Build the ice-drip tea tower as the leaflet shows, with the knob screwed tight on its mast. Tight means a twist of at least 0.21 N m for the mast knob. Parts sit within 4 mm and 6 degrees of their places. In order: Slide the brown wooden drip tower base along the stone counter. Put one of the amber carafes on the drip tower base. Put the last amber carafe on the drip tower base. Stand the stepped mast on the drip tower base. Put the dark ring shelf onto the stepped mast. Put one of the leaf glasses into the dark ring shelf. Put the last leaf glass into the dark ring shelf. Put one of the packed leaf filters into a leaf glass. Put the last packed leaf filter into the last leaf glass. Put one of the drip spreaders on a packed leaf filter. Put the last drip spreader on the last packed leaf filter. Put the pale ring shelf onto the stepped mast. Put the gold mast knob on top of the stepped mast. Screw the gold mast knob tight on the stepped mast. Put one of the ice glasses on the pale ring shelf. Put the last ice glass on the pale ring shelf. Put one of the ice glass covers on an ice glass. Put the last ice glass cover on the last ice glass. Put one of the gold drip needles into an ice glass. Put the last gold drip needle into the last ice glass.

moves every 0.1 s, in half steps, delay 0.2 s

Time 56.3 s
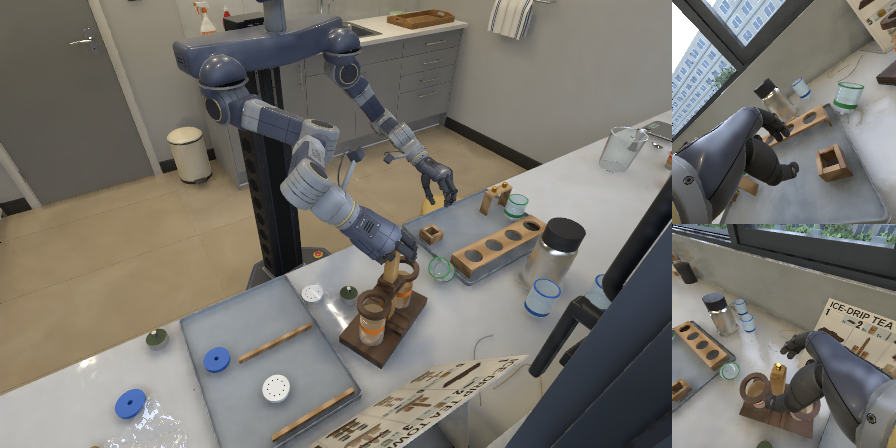C540 R527625387534584543575503434076t515501625i524592626m507592625r490540564l478540558e488603454 L579672476527591467442542570042t515482624i524425625m506424626r490460566l479460559e547659588

R487368499501508503500l500499501
R495368507501508503500e474414485
R509374519502510505500e476416501
R540406545500510504500
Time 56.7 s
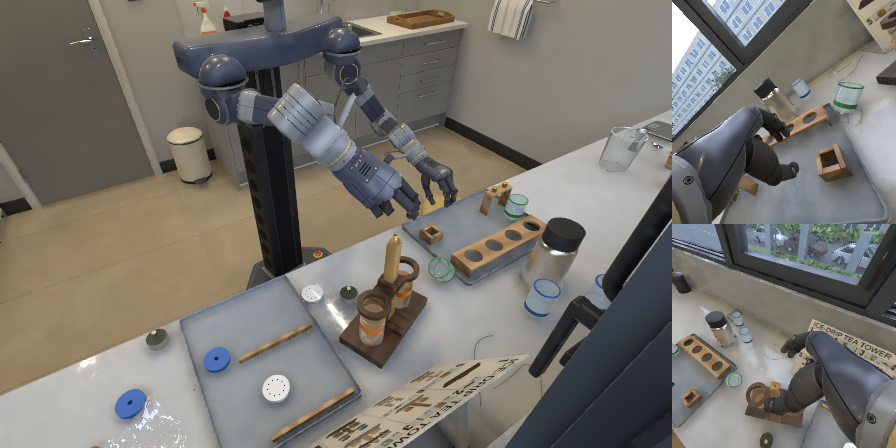C540 R525596387534585541570506429078t515500625i524593625m507593625r490540566l479539559e484586450 L579672476527591467442542570042t515482624i524425625m506424626r490460566l479460559e547659588

R570448566500510504500
R585508572500510504500
R579560565500510504500
R563598552500510504500
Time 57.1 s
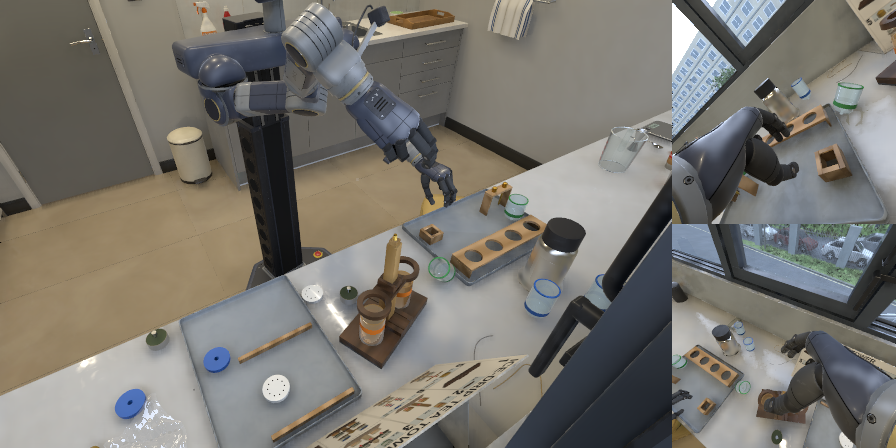C540 R536580397534586539565509424078t515500625i524593625m507593625r490540566l479539559e488580459 L579672476527591467442542570042t515482624i524425625m506424626r490460566l479460559e547659587

R547614539500510504500e541578563
R535622530500508504500e529578555
R531624526500508504500e518582546
R531626526500508504500e511578541
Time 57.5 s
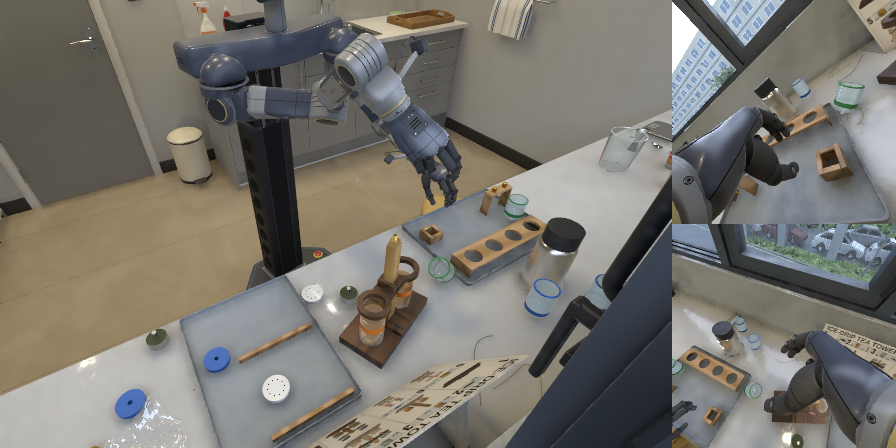C540 R550602407534587537558511419078t515500625i524593625m507593625r490540566l479539560e498597473 L579672476527591468442542570042t515482624i524425625m506424626r490460566l479460559e547659587

R532626526500508504500
R532624526500508504500
R531624526501508503500
R533622525501510503500
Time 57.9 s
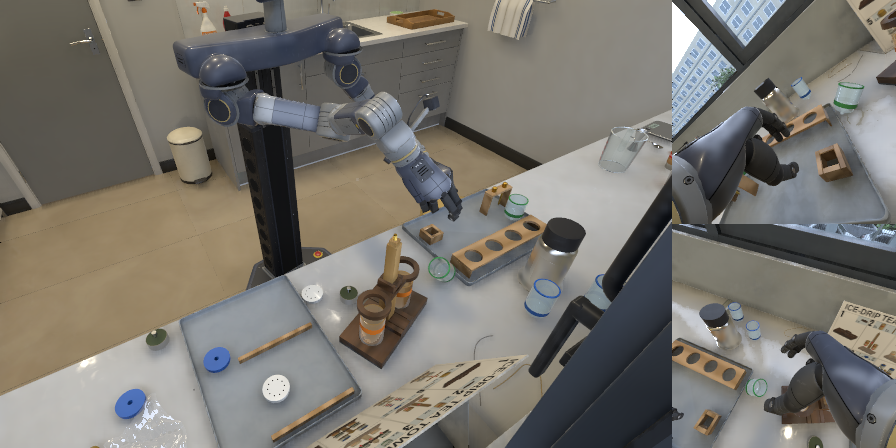C540 R557630413533588535553514416078t515500625i524593625m507593625r490540566l479539560e499614483 L579672476527591467442542570042t515482624i524425625m506424626r490460566l479460559e547659587

R533622525500510504500e487554525
R531620526500508504500e487546521
R527612524500508504500
R521588517
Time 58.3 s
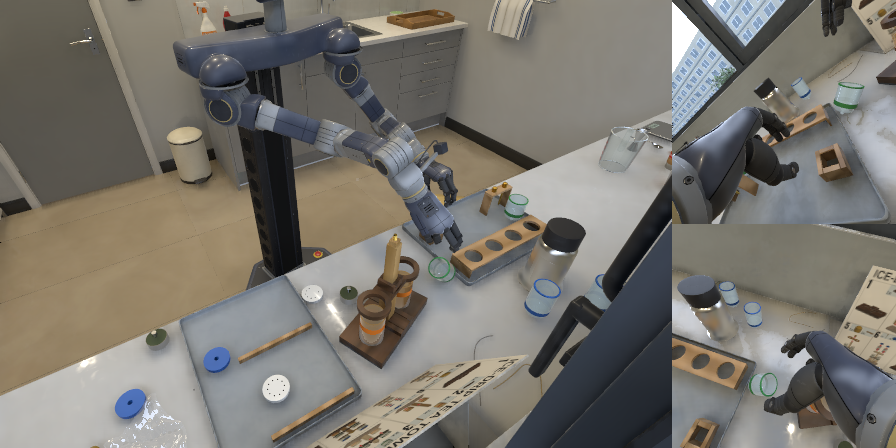C540 R565657418532588534547516413078t515500625i524593625m507593625r490540566l479539560e496627489 L579672476527591467442542570042t515482624i524425625m506424626r490460566l479460559e547659587

R514560512500504500500
R506530507
hold
hold
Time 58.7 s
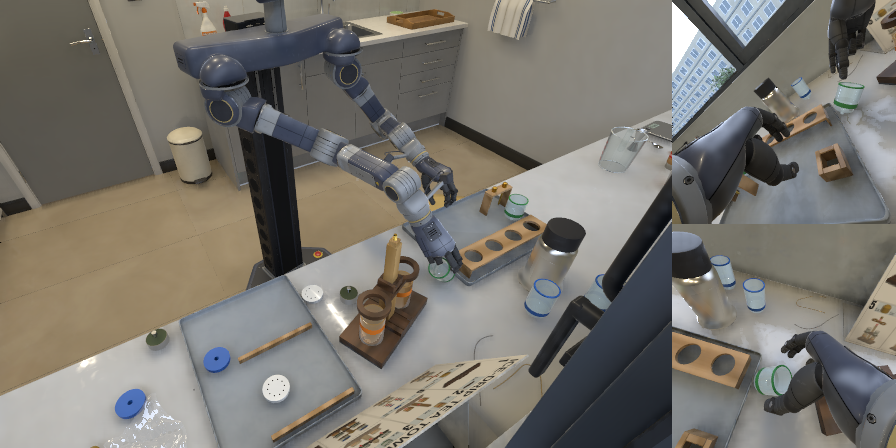C540 R570675421532589533543518411078t515500625i524593625m507593625r490540566l479539560e494632489 L579672476527591467442542570042t515482624i524425625m506424626r490460566l479460559e547659587

hold
R496516500499500502500
R494532500t500503500i500496500m499496500
R494538500t500511500i500488500m499488500
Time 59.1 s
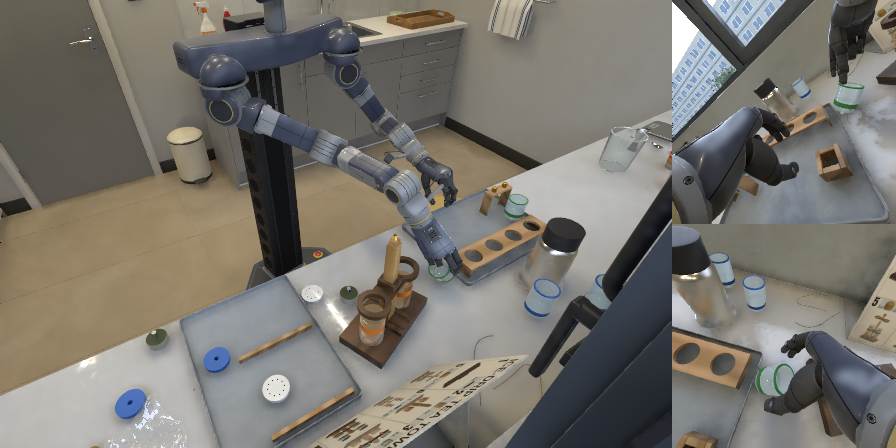C540 R570677421531589533543517411078t515500625i524593625m507593625r490540566l479539560e494633489 L579672476527591467442542570042t515482624i524425625m506424626r490460566l479460559e547659587

R496536498t500511500i500488500m500488500
R497536501t500510500i500489500m500488500
R497532501t500510500i500495500m500503500
R497518501t500498500i500499500m500502500
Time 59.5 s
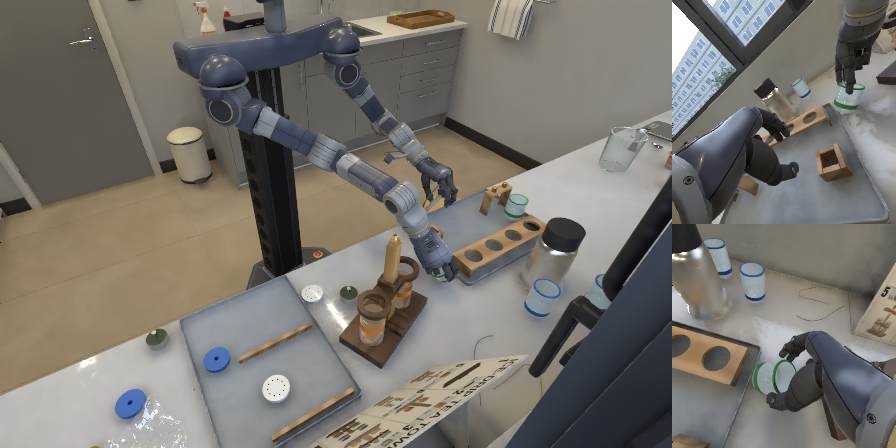C540 R570685421531589533543518411055t515511625i524580626m506580626r490540566l479539560e492636488 L579672476527591467442542570042t515482624i524425625m506424626r490460566l479460559e547659587

Rt500505500i500498500m500494499r500500499l500500499
R497502501t500513498i499492499m500488498r500500497l501500497
Rt501521496i499489498m500488497
Rt501520497r500500497l501501497
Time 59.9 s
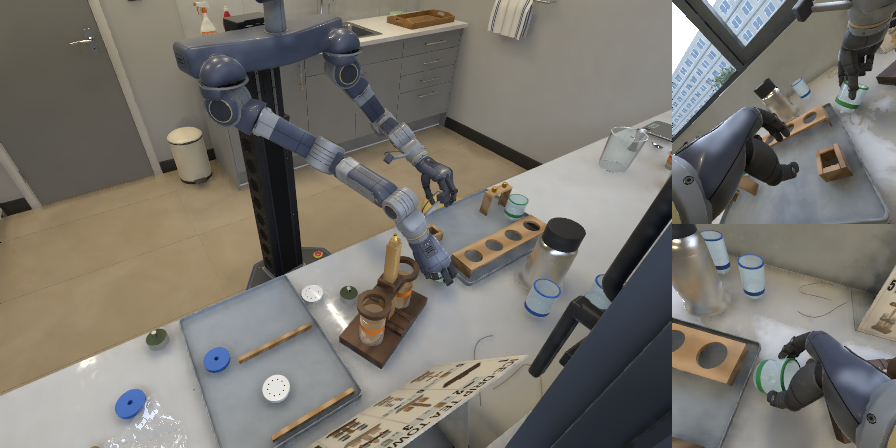C540 R570688421531589533543517411052t516512625i524577625m506580625r490540565l479539558e491637488 L579672476527591467442542570042t515482624i524425625m506424626r490460566l479460559e547659587

Rt501523496i499489498m500487497r500500497
Rt500517498i499492499m500490498r500500498
Rt500506500i500497500m500497500r500500501l500499501
R497498501499498502500t500499500i500501500m500501500
Rt500498500i500502500m500502500
